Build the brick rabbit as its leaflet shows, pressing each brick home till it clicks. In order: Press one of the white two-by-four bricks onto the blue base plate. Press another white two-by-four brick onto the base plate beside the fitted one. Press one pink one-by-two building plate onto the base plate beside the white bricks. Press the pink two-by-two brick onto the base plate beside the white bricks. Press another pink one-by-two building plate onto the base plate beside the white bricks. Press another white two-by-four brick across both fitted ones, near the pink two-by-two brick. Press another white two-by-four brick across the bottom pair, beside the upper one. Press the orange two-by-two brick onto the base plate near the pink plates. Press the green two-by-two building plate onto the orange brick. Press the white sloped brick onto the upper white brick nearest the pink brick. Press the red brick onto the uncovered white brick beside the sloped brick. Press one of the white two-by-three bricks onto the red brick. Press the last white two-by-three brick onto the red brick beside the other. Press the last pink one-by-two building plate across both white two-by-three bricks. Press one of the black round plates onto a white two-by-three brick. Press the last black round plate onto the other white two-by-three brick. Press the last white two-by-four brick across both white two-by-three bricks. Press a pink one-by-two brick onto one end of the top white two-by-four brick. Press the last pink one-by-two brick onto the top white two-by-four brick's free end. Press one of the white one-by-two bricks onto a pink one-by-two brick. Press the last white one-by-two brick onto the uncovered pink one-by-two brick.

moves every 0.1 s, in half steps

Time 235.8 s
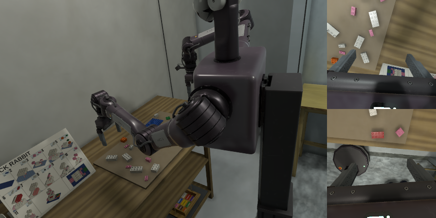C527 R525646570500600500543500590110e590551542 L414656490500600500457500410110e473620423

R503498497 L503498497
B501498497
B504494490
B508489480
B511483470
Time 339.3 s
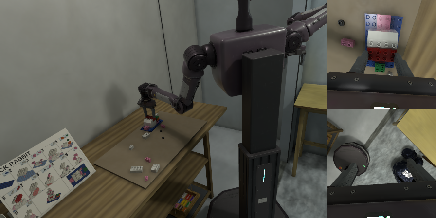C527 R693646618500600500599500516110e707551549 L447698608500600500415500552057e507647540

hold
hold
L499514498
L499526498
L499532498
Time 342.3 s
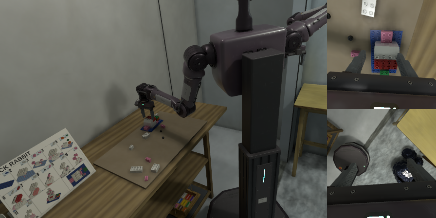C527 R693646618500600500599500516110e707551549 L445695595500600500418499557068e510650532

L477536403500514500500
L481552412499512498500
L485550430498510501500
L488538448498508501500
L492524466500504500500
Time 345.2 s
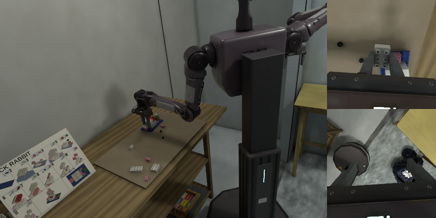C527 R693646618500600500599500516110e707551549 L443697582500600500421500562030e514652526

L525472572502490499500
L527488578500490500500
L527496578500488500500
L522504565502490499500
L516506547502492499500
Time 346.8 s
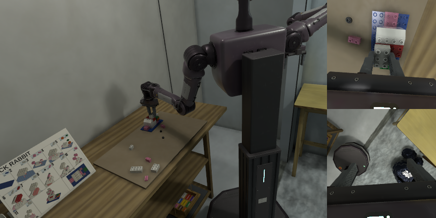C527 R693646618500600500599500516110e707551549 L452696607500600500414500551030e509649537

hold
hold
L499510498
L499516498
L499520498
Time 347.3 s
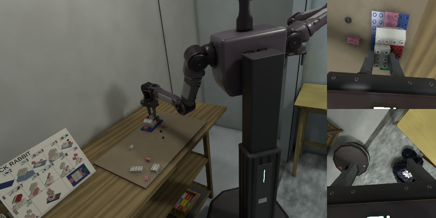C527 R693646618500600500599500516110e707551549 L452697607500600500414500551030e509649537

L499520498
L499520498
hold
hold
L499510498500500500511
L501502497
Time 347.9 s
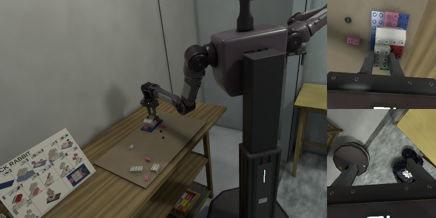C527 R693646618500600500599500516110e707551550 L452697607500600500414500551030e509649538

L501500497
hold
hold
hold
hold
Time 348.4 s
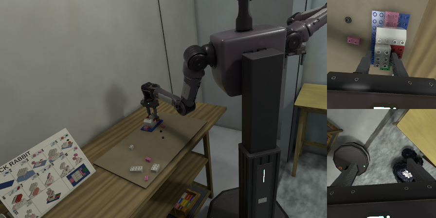C527 R693646618500600500599500516110e707551549 L452697607500600500414500551041e509649537

hold
hold
hold
hold
L497498497
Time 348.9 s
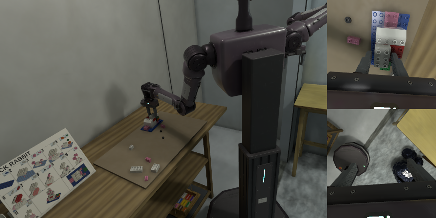C527 R693646618500600500599500516110e707551549 L452697607500600500414500551041e509649537

hold
L497498499
hold
hold
L499478498
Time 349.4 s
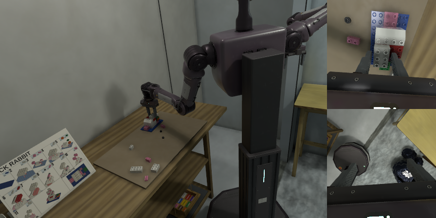C527 R693646618500600500599500516110e707551549 L452697607500600500414500551041e509649537

L500460491502498499500
L501462462502486499500e497504477
L503476431500472500516e501512454
L503492411500464500500
L504506400499458498500
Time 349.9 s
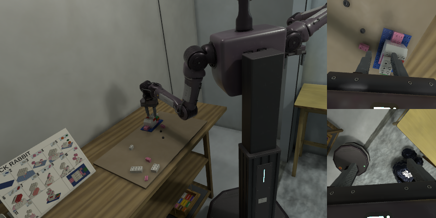C527 R693646618500600500599500516110e707551549 L453690592500600501405499531041e511651528

L504512395499456498500
L503516398500456500500
L503516398500458500500
L503516398497458499500
L504516395497456499500
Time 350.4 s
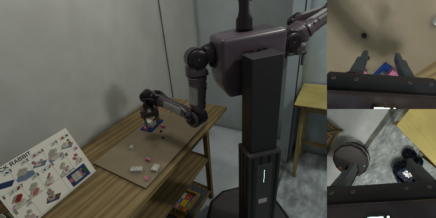C527 R693646618500600500599500516110e707551549 L454694564500600500401500490057e521654511

L503514396500456500500
L503514398500456500500
L503516398500456500500
L503516398500458500500
L503516398499458498500e536494487
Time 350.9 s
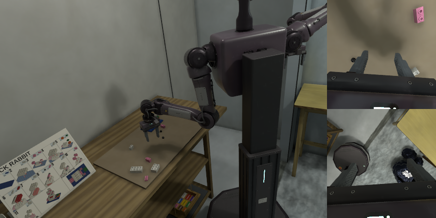C527 R693646618500600500599500516110e707551550 L456698536500600501413500450057e535653503

L503516396497456499500
L503516396498456501500
L504516395500458500500e518498505
L503518398500458500500e501500502
L501522399500458500500e493502510
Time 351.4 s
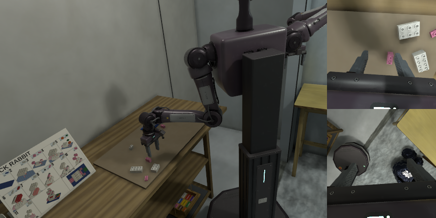C527 R693646618500600500599500516110e707551550 L457703508499600501441500419057e541652504

L500522402499458498500e492504521
L501520419499466498500e491504524
L501518438498474501500
L500512461498484501500
L499506478500492500500
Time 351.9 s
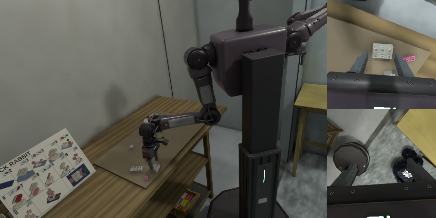C527 R693646618500600500599500516110e707551550 L458707491500600500463500407057e538653510

hold
hold
hold
L499502498
L499504498
L497520499
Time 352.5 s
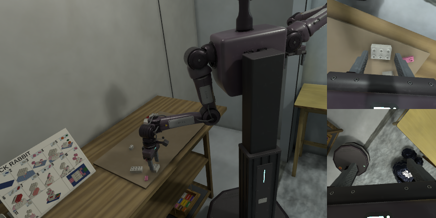C527 R693646618500600500599500516110e707551550 L458708490500600500464500407057e538653511

L498534501499498498478
L498530501
L499516498500500500500
hold
hold
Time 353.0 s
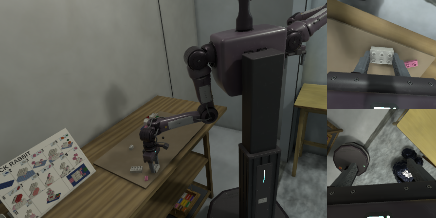C527 R693646618500600500599500516110e707551550 L458713491500600500464500407046e536654517

hold
hold
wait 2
L499480498
L499462503500504500500
L497462528500524500500
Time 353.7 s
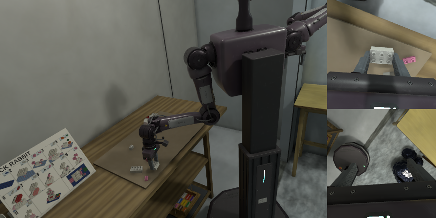C527 R693646618500600500599500516110e707551550 L458708492500600500461499408046e538653512

L494472557500546500500
L490478577500560500500
L489478584502566499500
L489480585502568499500e492498477
L489482585502570499500
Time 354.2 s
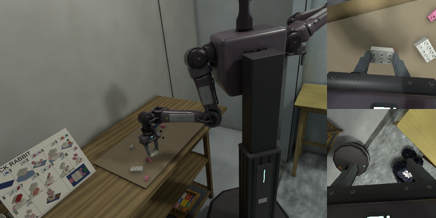C527 R693646618500600500599500516110e707551550 L456702511500600499420500440046e540652504

L488482586500570500500
L489484585501568502500
L489484585503568501500
L489484585502568499500
L489484585502568499500
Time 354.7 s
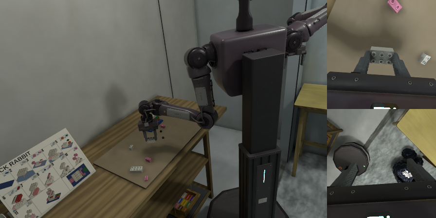C527 R693646618500600500599500516110e707551550 L453697538500600499400500509046e534653503

L489484585502568499500
L489486585500568500500
L489484585500570500500
L489484585502570499500
L489484585502568499500
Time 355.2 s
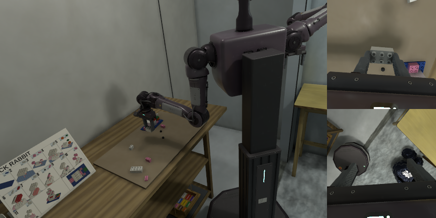C527 R693646618500600500599500516110e707551550 L450693560500600499423500564046e524654511

L489484585502568499500
L489484585502568499500
L489484585501568502500
L491484585501568502500
L491486585502568499500
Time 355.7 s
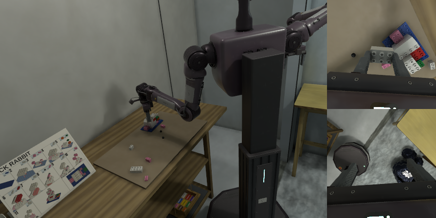C527 R693646618500600500599500516110e707551549 L447689586500600499485501599046e514652525

L489488585502568499500
L489494585502568499500
L490498583502566499500
L492502567502556499500
L493504549501542502500
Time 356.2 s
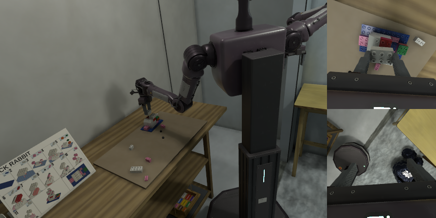C527 R693646618500600500599500516110e707551549 L445688608500600500543500590046e506646541

L496504530501526502500
L497502514502514499500
L500500504
L500500500
hold
hold
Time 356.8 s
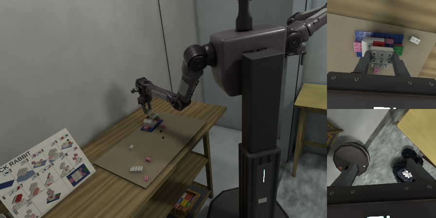C527 R693646618500600500599500516110e707551549 L444689611500600500551500586046e504644544

L501520497
L501538497
L502534495
L502516495
L503508497
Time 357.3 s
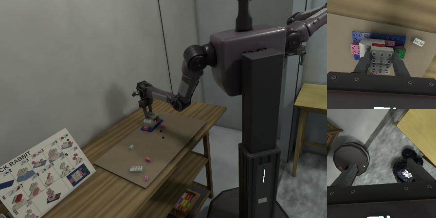C527 R693646618500600500599500516110e707551549 L445695611500600500551500586046e504645543

L501504497
hold
L501504497500500500500
L499502498
hold
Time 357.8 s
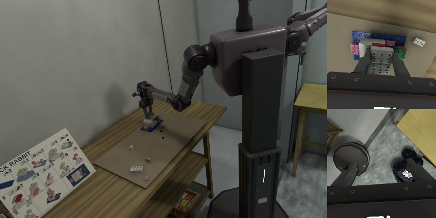C527 R693646618500600500599500516110e707551549 L445696611500600500551500586046e504645543

L499502498
L499510498
L499518498
L499520498
L499520498
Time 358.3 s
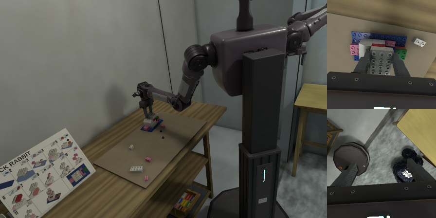C527 R693646617500600500599500516110e707551549 L445697611499600500551500586046e504645543

hold
hold
L499510498499500498511
L499502498
L499500498
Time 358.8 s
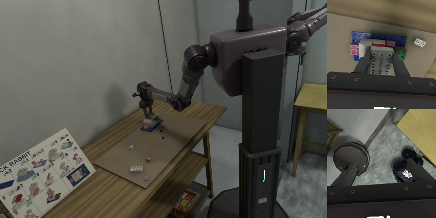C527 R693646618500600500599500516110e707551550 L445696611500600500551500586047e504645543

hold
hold
hold
hold
hold
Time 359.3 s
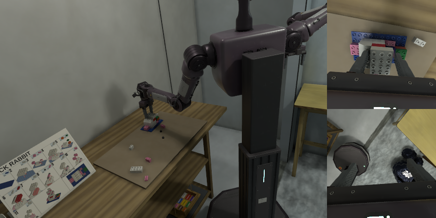C527 R693646618500600500599500516110e707551549 L445697611500600500551500586057e504645543

hold
L499474498
L499454492500498500500
L499464463500484500500
L501486428500470500460
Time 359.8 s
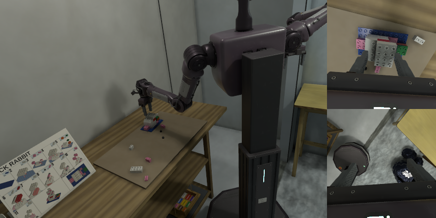C527 R693646618500600500599500516110e707551549 L445690606500600500544500590057e506646542

L499496404500458500460
L500500395500454500460
L501506393500454500500
L499510393500454500500e533518442
L499514393499452498467
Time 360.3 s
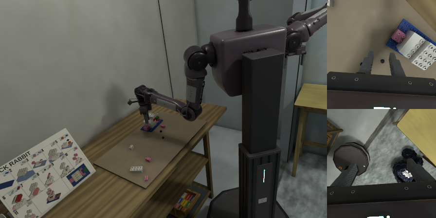C527 R693646618500600500599500516110e707551549 L445691578500600501502499600026e517653527

L499514393499454498500
L499514393498454501500
L500514395498454501500
L499514393500454500500
L497514394500454500500
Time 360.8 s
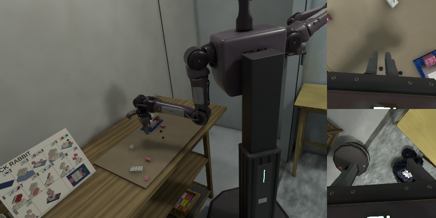C527 R693646618500600500599500516110e707551549 L446695549500600501458499591015e528654516

L499516393499454498500
L499514393499454498500
L500514395498454501500
L499514393498454501500
L499514393500452500500
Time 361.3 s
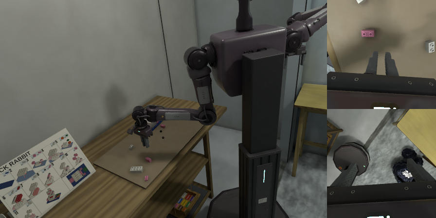C527 R693646618500600500599500516110e707551550 L446699520500600500423500564015e535654514

L500516395500452500500
L498518396500454500500
L497518394500454500500
L497518394497454499500
L499520398497456499500
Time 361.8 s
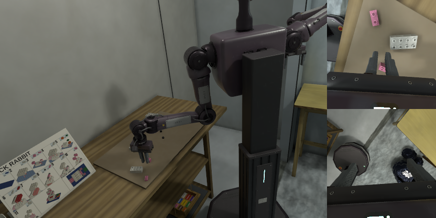C527 R693646618500600500599500516110e707551550 L446704491500600500403500524015e533654515

L499518413500464500500
L499516433500472500500
L498512451498478501500
L500510465498484501500
L501506478500492500500
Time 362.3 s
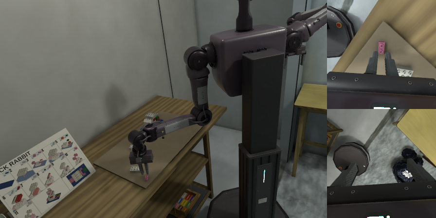C527 R693646618500600500599500516110e707551550 L446707476500600500400500502015e528654514

L499504487500496500500
L499502492
hold
hold
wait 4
L500502500
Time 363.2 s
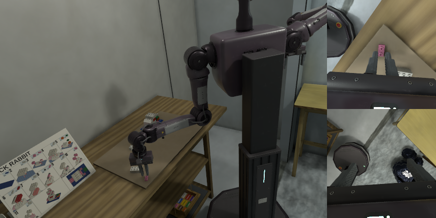C527 R693646618500600500599500516110e707551550 L446708475500600500400500501015e527654514

hold
hold
hold
L501518497
L500536496
L499530498500502500500
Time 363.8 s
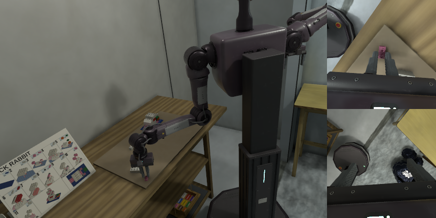C527 R693646618500600500599500516110e707551550 L447712475500600500400500501015e527654515

L497514499
L499506498
hold
hold
L498500496500500500485
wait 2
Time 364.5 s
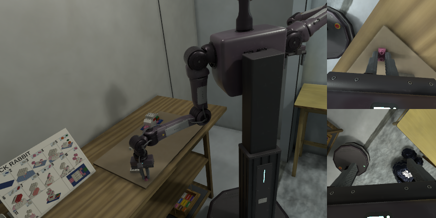C527 R693646618500600500599500516110e707551550 L446714475500600500400500502015e526654516

hold
hold
hold
hold
hold
L500480500
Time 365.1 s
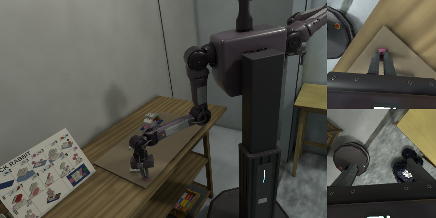C527 R693646618500600500599500516110e707551550 L447713475500600500400500502009e526654515

L500460504502502499500
L502460534502516499500
L502472569499530498500e528498494
L503478592499540498500e534498494
L503478601500546500500e531498497
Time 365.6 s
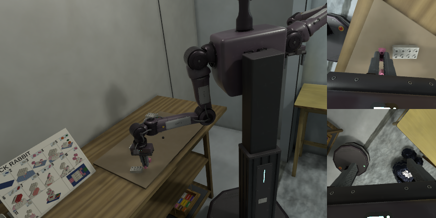C527 R693646618500600500599500516110e707551550 L447705489500600499402500521009e532654514

L503480606502548499500e528498499
L504482608502548499500e518498496
L503484606502546499500
L503484606502546499500
L503484606502548499500
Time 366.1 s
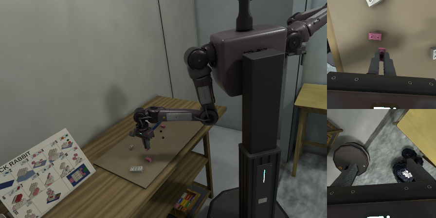C527 R693646618500600500599500516110e707551550 L448699521500600499425501566009e537654512

L501484607503548501500
L501484607503548501500
L503486606500548500500
L503486606500546500500
L503484606502546499500
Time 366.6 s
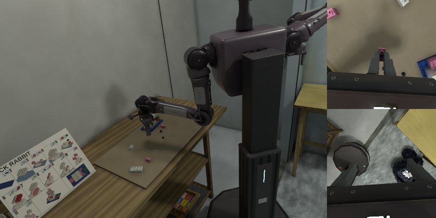C527 R693646618500600500599500516110e707551550 L449695551500600499461501592009e531654513

L503484606502548499500
L501484607502548499500
L501486607502548499500
L503486606502546499500
L503484606502546499500
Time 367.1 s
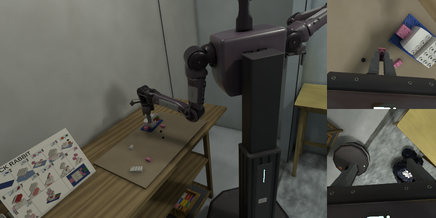C527 R693646618500600500599500516110e707551549 L450691581500600500506500600009e520653524

L503484606500548500500
L503488606500548500500
L504492603502546499500
L503498586503538501500
L501504563503528501500
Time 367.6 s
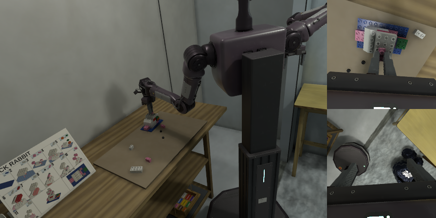C527 R693646618500600500599500516110e707551549 L450689608500600499546501589009e509648540

L501504537502518499500
L502502519502510499500
L499502507
L498500501
hold
hold
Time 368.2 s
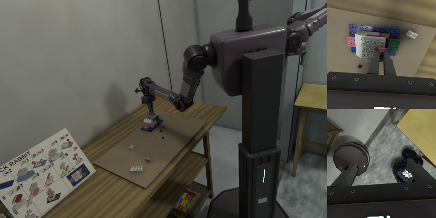C527 R693646618500600500599500516110e707551549 L451690613500600500552500586009e507646544

L498506496
L498514496
L498512496
L499506498
L499502498
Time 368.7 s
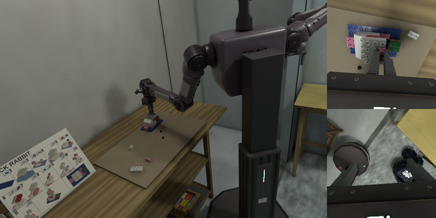C527 R693646618500600500599500516110e707551549 L451692613500600500551500586009e507646543

hold
hold
L499508498
L499514498
L499514498
L499512498
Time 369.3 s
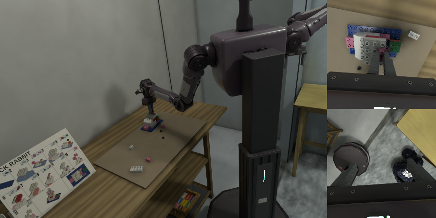C527 R693646618500600500599500516110e707551549 L451693613500600500551500586009e507646543

hold
L499514498
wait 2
L499506498500500500511
L499502498
L499500498
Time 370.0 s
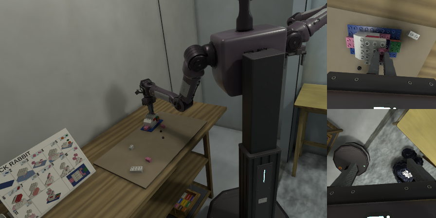C527 R693646618500600500599500516110e707551549 L451693613500600500551501586009e507646543

hold
hold
hold
hold
hold
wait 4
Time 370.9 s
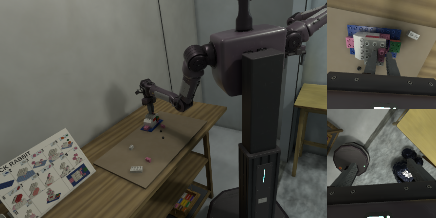C527 R693646618500600500599500516110e707551549 L451693613500600500551500586020e507646543

L499476498
L503460492
L513472466500504500500
L525498437499506498495e536524458
L533520422499508498500
